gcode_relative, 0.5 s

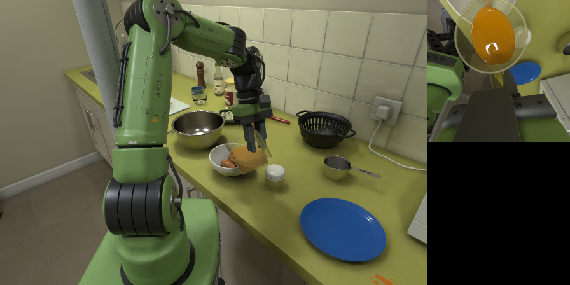R 226 304 178, 14 -23 -96, 84 54 0, 23. Camera 196 -312 574, -12 84 -53, 99 10 -6

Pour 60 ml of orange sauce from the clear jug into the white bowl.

G91 G1 X-3.1 Y5.3 Z5.1 A-5.4 B-2.9 C0.1 S0.7
